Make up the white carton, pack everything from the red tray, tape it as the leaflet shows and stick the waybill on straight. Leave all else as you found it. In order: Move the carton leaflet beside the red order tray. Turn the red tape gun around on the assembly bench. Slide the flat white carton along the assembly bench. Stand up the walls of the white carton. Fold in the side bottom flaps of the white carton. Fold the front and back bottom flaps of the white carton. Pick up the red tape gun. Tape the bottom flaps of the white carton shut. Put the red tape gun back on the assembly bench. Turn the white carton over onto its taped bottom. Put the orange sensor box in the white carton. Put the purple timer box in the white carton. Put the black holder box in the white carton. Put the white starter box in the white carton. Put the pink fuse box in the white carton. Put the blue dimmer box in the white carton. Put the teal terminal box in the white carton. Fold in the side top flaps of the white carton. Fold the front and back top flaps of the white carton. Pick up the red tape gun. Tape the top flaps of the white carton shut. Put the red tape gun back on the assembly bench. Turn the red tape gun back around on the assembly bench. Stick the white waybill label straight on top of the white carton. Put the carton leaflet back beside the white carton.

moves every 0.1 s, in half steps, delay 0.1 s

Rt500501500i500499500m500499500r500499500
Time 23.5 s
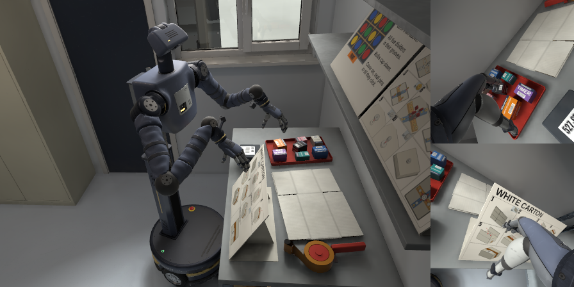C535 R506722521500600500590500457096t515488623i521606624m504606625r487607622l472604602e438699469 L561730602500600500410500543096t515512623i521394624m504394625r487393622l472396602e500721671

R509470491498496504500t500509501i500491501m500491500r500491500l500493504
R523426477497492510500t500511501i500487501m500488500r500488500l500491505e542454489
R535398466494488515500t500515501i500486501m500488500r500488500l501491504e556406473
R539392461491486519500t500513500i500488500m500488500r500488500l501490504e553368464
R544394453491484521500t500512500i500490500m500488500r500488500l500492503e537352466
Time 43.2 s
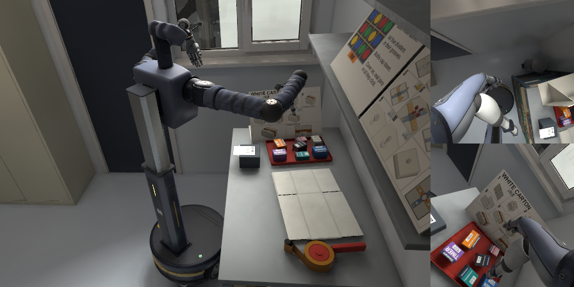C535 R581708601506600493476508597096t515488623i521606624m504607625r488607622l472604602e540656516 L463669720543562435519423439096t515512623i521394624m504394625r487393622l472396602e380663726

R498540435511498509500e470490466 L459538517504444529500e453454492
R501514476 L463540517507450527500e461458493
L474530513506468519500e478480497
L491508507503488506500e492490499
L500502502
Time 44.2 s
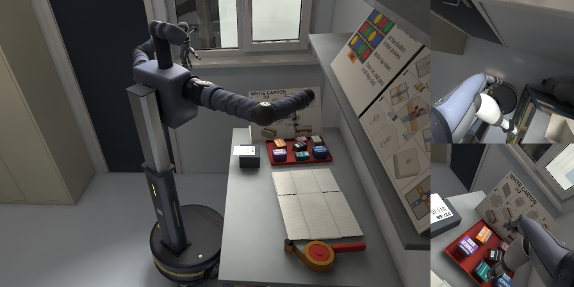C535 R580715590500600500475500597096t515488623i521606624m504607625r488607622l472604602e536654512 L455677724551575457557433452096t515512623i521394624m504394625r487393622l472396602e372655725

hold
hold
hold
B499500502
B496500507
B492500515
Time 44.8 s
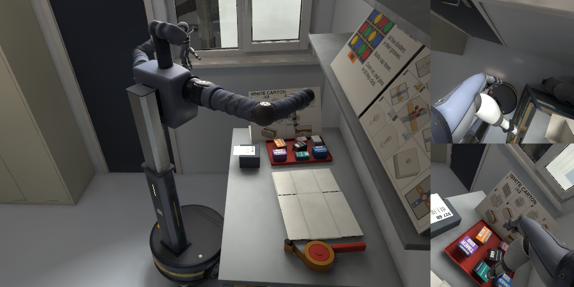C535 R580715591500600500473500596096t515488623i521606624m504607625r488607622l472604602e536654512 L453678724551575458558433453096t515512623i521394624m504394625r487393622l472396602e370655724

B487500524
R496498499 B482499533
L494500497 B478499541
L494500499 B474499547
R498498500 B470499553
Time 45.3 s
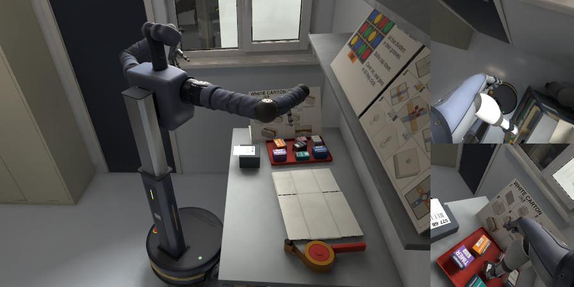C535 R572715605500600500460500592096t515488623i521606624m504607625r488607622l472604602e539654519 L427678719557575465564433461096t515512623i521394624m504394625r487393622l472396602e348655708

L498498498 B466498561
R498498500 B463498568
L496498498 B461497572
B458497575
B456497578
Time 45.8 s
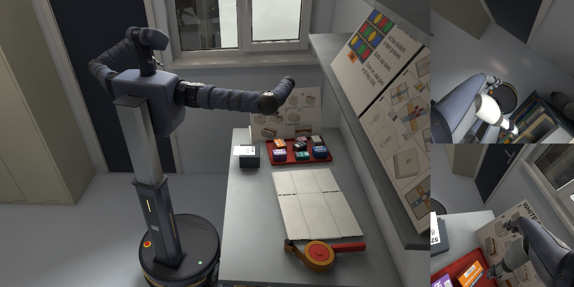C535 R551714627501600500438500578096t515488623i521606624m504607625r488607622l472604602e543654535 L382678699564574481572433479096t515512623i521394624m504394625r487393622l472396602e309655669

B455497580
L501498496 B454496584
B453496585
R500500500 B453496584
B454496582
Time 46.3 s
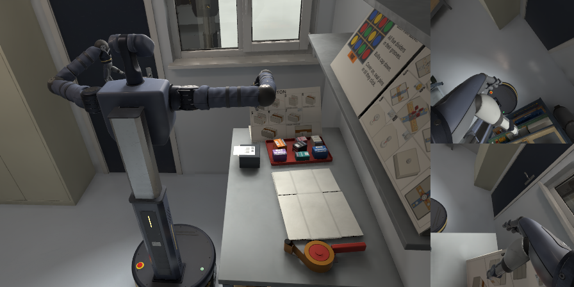C535 R524714643501600500418500558096t515488623i521606624m504607625r488607622l472604602e541654554 L341678664567574500574433500096t515512623i521394624m504394625r487393622l472396602e278655611

B455496580
B457496577
B459497573
B461497569
B464497564
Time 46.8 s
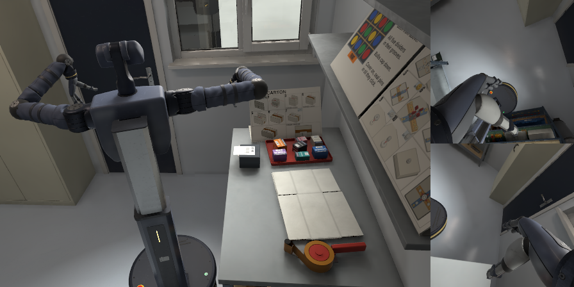C535 R493714651501600500405500532096t515488623i521606624m504607625r488607622l472604602e534654571 L312678620564574519571433521096t515512623i521394624m504394625r487393622l472396602e266655550

B467497560
L502500502 B471498551
R502502500 B475498544
L503500504 B479498537
R502502502 B483499530
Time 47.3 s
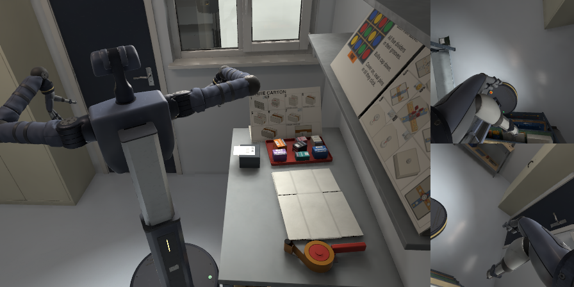C535 R472714651500600500401500514096t515488623i521606624m504607625r488607622l472604602e527654580 L300677586559574531566433534096t515512623i521394624m504394625r487393622l472396602e268655509

R502500502 B487499521
B492499514
R502500500 L501500504
B500499500
B501499494
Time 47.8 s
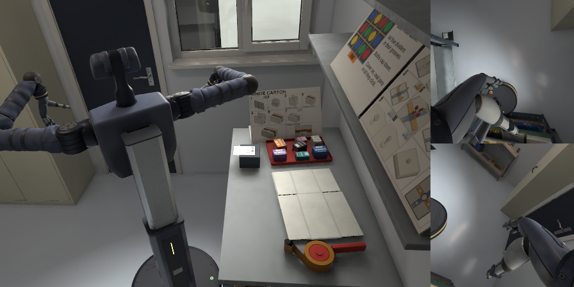C535 R469714650500600501400500510096t515488623i521606624m504607625r488607622l472604602e527654581 L299677579558575533565433537096t515512623i521394624m504394625r487393622l472396602e270655501

R500502502 B502499487
B502499480
R502500498 L502500500 B502499473
B502499466
B503499460
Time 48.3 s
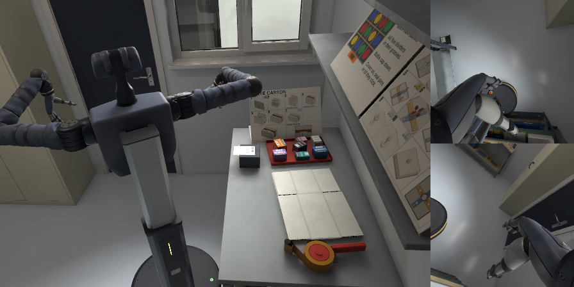C535 R480714645500600500402500518096t515488623i521606624m504607625r488607622l472604602e532654572 L305678589561574528568433531096t515512623i521394624m504394625r487393622l472396602e269655514

R502500500 B503499455
R502500500 B503499449
L502500500 B504499444
R502500498500502502500 B504499439
B504499435
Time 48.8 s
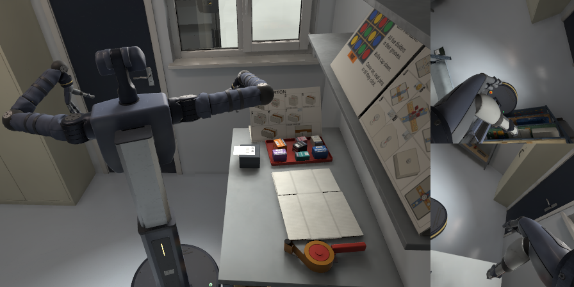C535 R506714631500600500407500538096t515488623i521606624m504607625r488607622l472604602e542654548 L323678610565575516573433517096t515512623i521394624m504394625r487393622l472396602e273656544

R502500500500500500500 B504499431
B505499427
B505499424
R500500498 B505498421
B505498418
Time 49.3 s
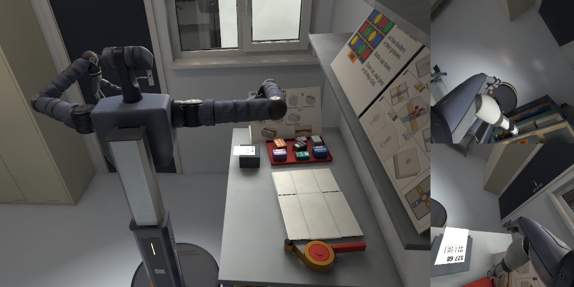C535 R536715603500600500421500562096t515488623i521606624m504607625r488607622l472604602e549654513 L355678633567575497574433497096t515512623i521394624m504394625r487393622l472396602e289656582

L502498500 B505498416
B505498416
B505498415
B505498414
B505498413
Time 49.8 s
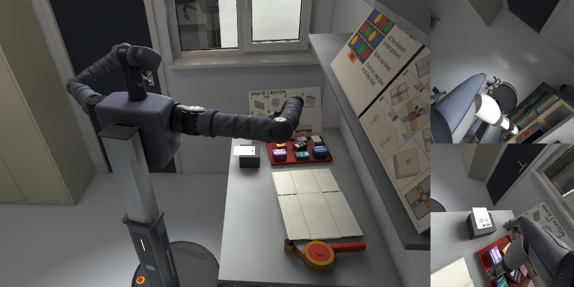C535 R561715556500600500447500585096t515488623i521606624m504607625r488607622l472604602e543654472 L402678648562575474569433471096t515512623i521394624m504394625r487393622l472396602e319655620

B505498414
B505498415
B505498416
B505498418
B505498421
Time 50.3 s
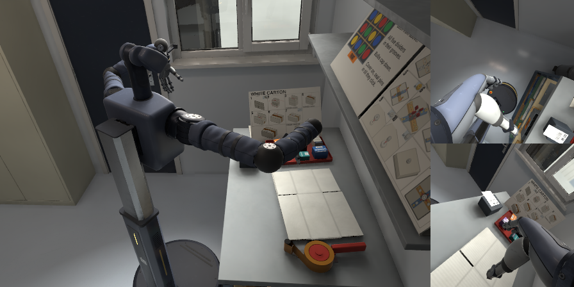C535 R569715510500600500476500597096t515488623i521606624m504607625r488607622l472604602e526654435 L446678646551575457557433451096t515512623i521394624m504394625r487393622l472396602e358655646

L498500500 B505498425
B504498428
L498500500 B504498431
B504498435
B503498440
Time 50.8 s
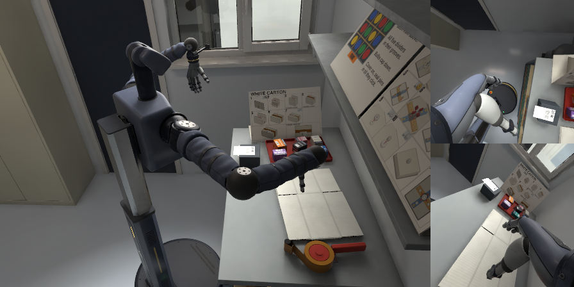C535 R565715472500600500502500600096t515488623i521606624m504607625r488607622l472604602e503654410 L480678635538575445542433439096t515512623i521394624m504394625r487393622l472396602e396655657

B503498445
R500498502 B503498449
B502498455
R502500502 L498500502 B501498462
B501498466
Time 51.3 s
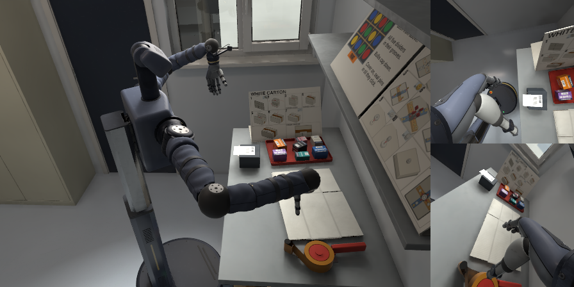C535 R558715450500600500517500599096t515488623i521606624m504607625r488607622l472604602e485654397 L499678624529575440532433433096t515512623i521394624m504394625r487393622l472396602e423655659

B500498472
B500498479
R500500502 B499497485
L498500502 B499497491
R499500504
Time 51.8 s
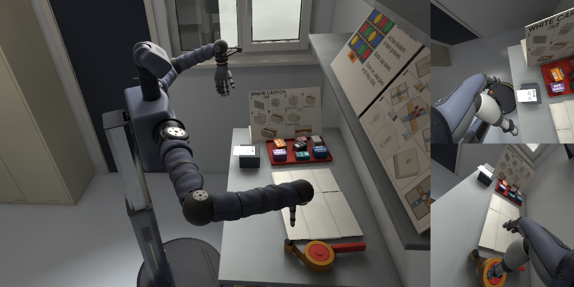C535 R553715441500600500524500597096t515488623i521606624m504607625r488607622l472604602e477654393 L506678618525575438528433431096t515512623i521394624m504394625r487393622l472396602e433655658

hold
hold
hold
B500500500
hold
hold
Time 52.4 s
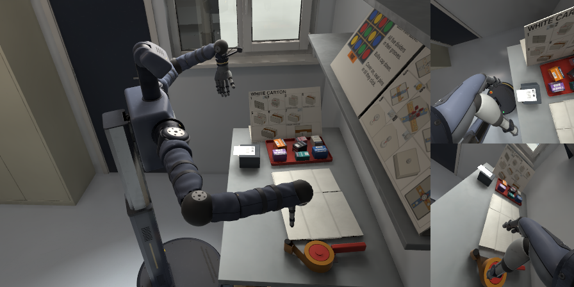C535 R553715441500600500524500597096t515488623i521606624m504607625r488607622l472604602e477654393 L506678618525575438527433431096t515512623i521394624m504394625r487393622l472396602e433655658

hold
Rt500499500i500502499
Rt500492497i500509495m500505497r500502499l500501500
Rt499485492i500518489m500513492r500510495l499505497
Rt500481488i500518488m500516489r500513491l499511492
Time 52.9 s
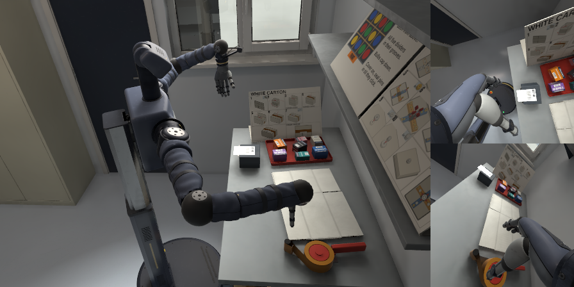C535 R553715441500600500524500597096t515483621i521611622m504609624r487608621l472605602e477654393 L506678619525575438527433431096t515512623i521394624m504394625r487393622l472396602e433655658

Rt502484487i500516488m500515489r500520485l498517485
Rt502490491i500509492m500512491
Rt500495495m500508494r500510492
Rl499504495
Rt499500499i500498501m500499500r500499501l500502498
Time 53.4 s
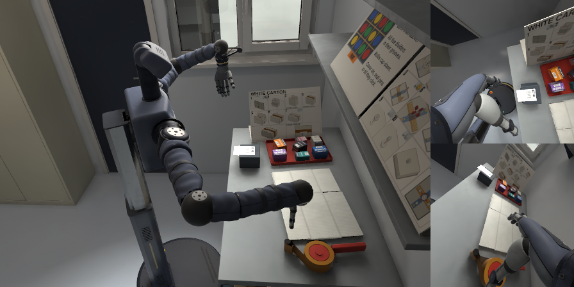C535 R553715441500600500524500597096t516464607i521630607m504629609r487630605l470621588e477654393 L506678618525575438527433431096t515512623i521394624m504394625r487393622l472396602e433655658

R517524490t500508507i500489509m500489509r500490508l502495505
R541560477500498500500t500509508i500496503m500498502r500494505l501499502
R558586469t500509506i500495503m500498501r500495504l501498502
R565594466500498500500t500499499i500496503m500496503r500497503l500497503
R565594466t500500499i500496503m500495504r500496503
